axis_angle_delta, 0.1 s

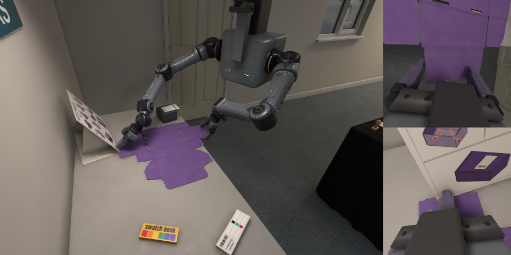R 736 -297 29, 69 -27 -66, -37 -93 0, 0. L 262 -77 14, 18 -43 -89, -50 -82 29, 94. Base. Camera 1089 633 760, -59 -59 -55, -71 70 2

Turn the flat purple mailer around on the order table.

right position: 0.5 0.0 -0.3; rotation: 0.48 0.48 0.73 0.6
left position: -0.2 -0.6 0.1; rotation: -0.71 0.31 -0.63 0.9
base: 0.0 0.0 0.0
